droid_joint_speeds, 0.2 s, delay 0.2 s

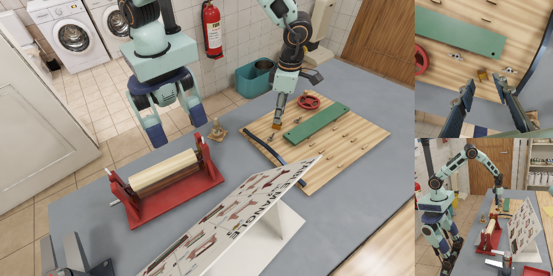R joints -15 47 19 95 -21 42 11, 497 251 902, 0 0 -100, 55 -83 0, 43. Torso joints 428. Base. Camera 848 -196 1407, -60 27 -75, 52 85 -11

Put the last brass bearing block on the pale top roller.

[-0.03, 0.12, -0.04, -0.03, -0.03, -0.09, 0.02, 0.72, 0.000, 0.000, 0.000, 0.00]
